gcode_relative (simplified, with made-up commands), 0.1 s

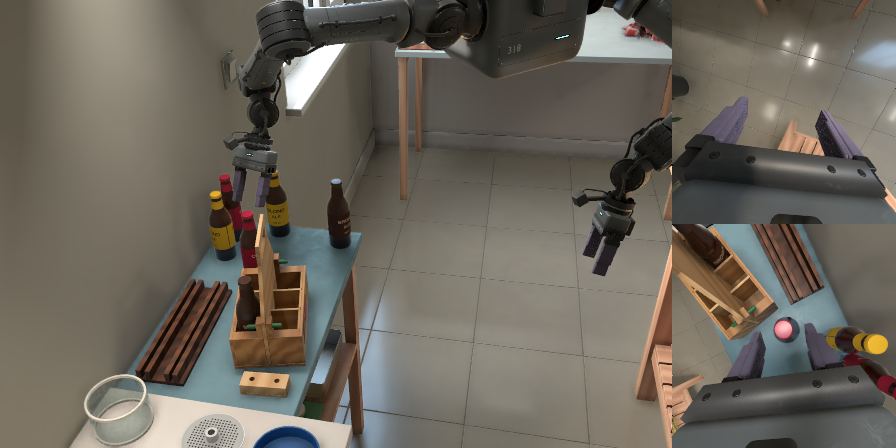R -115 -666 226, 27 -39 -88, -82 -57 0, 56. L 378 -33 122, 6 -35 -94, -81 52 -25, 94. Camera 1255 -1037 1074, -76 33 -56, 43 90 -6

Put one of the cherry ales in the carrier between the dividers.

T1 G91 G1 X2.3 Y-3.7 Z-11.5
